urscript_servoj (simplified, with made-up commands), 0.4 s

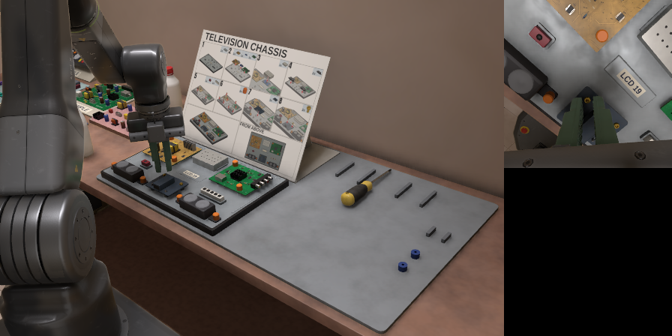R joints -42 42 94 0 44 -9, 451 260 765, 0 0 -100, 77 -64 0, 11. Torso joints 351. Base. Camera -167 -620 1355, 61 61 -50, 68 -73 -7
servoj([-0.7252, 0.7345, 1.6443, 0.0010, 0.7631, -0.1503])
rq_move(229)
set_torso([0.351])
set_base([0.000, 0.000, 0.0000])

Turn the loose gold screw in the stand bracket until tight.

servoj([-0.7270, 0.7613, 1.6484, -0.0013, 0.7350, -0.9581])
set_base([0.000, 0.000, -0.0001])
